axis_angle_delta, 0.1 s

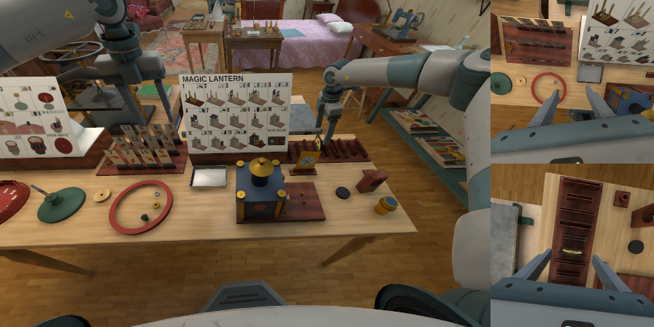R 715 -392 110, -1 -13 -99, -100 4 0, 102. L 585 218 312, 0 0 -100, 18 -98 0, 68. Base. Camera 134 -6 620, 65 -5 -76, -8 -100 0

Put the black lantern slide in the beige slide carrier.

right position: 0.0 0.0 -2.0; rotation: 0.99 0.09 -0.04 0.5
left position: 0.0 0.0 0.0
base: 0.0 0.0 0.0
